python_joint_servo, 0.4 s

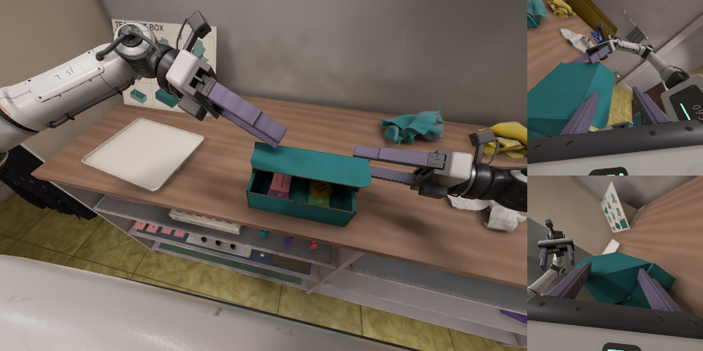R joints 65 71 -84 103 -13 40 -37, 477 -138 140, 25 95 -20, 40 -29 -87, 99. L joints 73 54 -65 105 -37 65 -10, 392 47 251, -23 -91 -35, -65 -13 75, 74. Torso joints 359. Base. Head 11 52. Camera 144 15 462, 61 12 -78, 20 -98 0
right.servo_j([1.131, 1.232, -1.460, 1.803, -0.220, 0.699, -0.647])
right.gripper.move(0.099)
left.servo_j([1.274, 0.950, -1.128, 1.831, -0.651, 1.137, -0.174])
left.gripper.move(0.074)
torso.move(0.359)
base.move(0.000, 0.000, 0.000)
head.move(0.201, 0.902)

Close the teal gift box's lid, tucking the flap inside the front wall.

right.servo_j([1.135, 1.231, -1.467, 1.797, -0.228, 0.701, -0.636])
right.gripper.move(0.100)
left.servo_j([1.454, 0.715, -1.174, 1.766, -0.951, 1.216, -0.304])
head.move(0.203, 0.899)
